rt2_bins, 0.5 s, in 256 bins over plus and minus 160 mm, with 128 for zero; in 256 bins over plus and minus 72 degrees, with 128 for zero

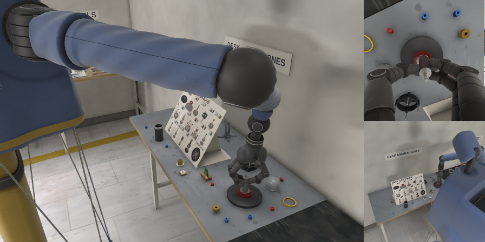R 638 -503 74, -7 7 -100, -81 58 10, 13, tips 0 -21 159, 15 15 160, -15 15 160. Base. Camera -54 -1106 797, 50 74 -45, 82 -57 -3

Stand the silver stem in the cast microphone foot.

0 127 130 128 127 128 35 255 128 128 128 128 128 128 128 128 128 128 128 128
